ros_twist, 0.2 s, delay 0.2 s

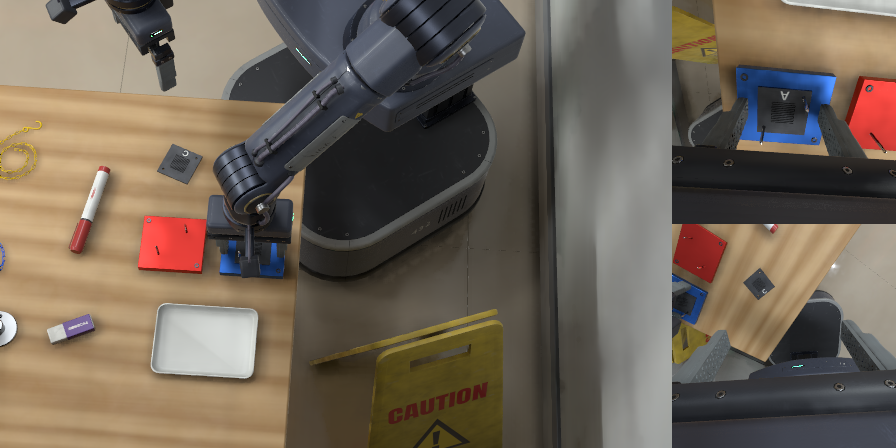R 438 82 245, 0 0 -100, 0 -100 0, 110. L 425 314 24, 0 0 -100, 81 -59 0, 69. Camera 696 845 1491, -24 -31 -92, -83 55 4

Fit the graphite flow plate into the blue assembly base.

right_twist: {linear: {x: 0.000, y: 0.002, z: 0.000}, angular: {x: 0.00, y: 0.00, z: 0.00}}
right_gripper: {position: 0.110}
left_twist: {linear: {x: -0.003, y: 0.000, z: 0.069}, angular: {x: 0.00, y: 0.00, z: 0.00}}
left_gripper: {position: 0.070}
